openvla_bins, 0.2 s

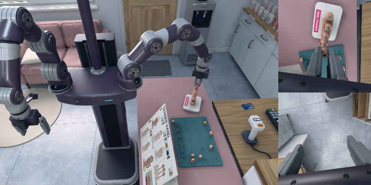R -452 170 834, 3 71 70, 100 -5 1, 94. L 389 -58 1271, 2 71 70, 94 23 -25, 16. Base. Camera 1105, -3 -71 -70

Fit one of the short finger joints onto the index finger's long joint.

128 128 128 128 128 128 255 128 129 129 128 128 128 0 128 128 128
